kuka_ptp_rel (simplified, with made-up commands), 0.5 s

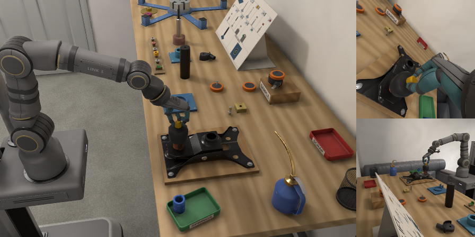R joints 10 1 2 107 2 36 -4, 507 -46 154, 0 0 -100, 100 -10 0, 7, tips 14 25 104, 13 51 105, 5 37 60. Torso joints 456. Base. Camera 392 -816 817, 11 76 -64, 99 -15 -1

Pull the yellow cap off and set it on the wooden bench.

PTP_REL {A1 0.14, A2 0.04, A3 -0.11, A4 -0.02, A5 0.35, A6 0.00, A7 -0.43}
GRIP(0.0)
SET_thumb({thumb_x 1.1, thumb_y 12.7, thumb_z -8.0})
SET_index({index_x 1.6, index_y -9.8, index_z -5.7})
SET_middle({middle_x 0.0, middle_y 0.2, middle_z -4.1})
SET_base({forward -0.1, left 0.3, turn_left 0.05})
